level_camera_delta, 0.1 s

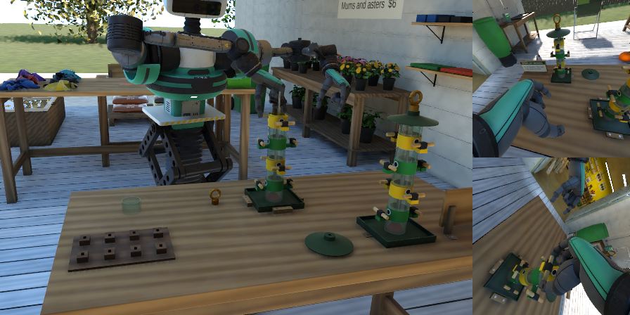R 120 271 1294, 8 96 -28, 97 -1 26, 39, tips 15 9 124, 15 82 125, 7 45 64, -10 42 57, -22 41 52. L 323 266 1405, -32 90 -31, -69 0 72, 47, tips 15 -5 124, 15 -89 126, 6 -44 74, -10 -40 66, -21 -39 59. Base. Camera 546, 1 31 95, 100 -3 0

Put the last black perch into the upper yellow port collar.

R500500500500500500486t500501500i500498501m500500500r500500500l500500500 L500500500500500500499t500500500i500500500m500500500r500500500l500500500 B500500500
